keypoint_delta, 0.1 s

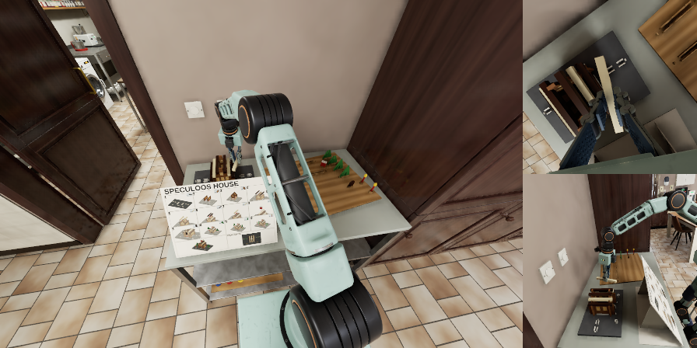R -125 558 679, 3 99 17, 99 0 -14, 14. Base. Camera 743, 0 70 72, 100 0 0

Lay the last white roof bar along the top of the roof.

R461483504499500495489500505 B500500500
